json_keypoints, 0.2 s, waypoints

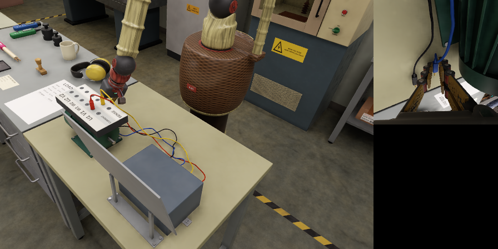R 623 -143 26, 20 -37 -90, 94 -18 29, 14. Camera 1095 699 757, -60 -47 -65, -67 74 7
{"arm": {"points": [598.3, -97.8, 134.5, 606.5, -139.7, 21.1, 638.9, -145.8, 30.9]}}

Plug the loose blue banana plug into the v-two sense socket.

{"arm": {"points": [593.0, -100.3, 147.1, 608.3, -142.1, 35.2, 627.0, -146.0, 41.0]}}
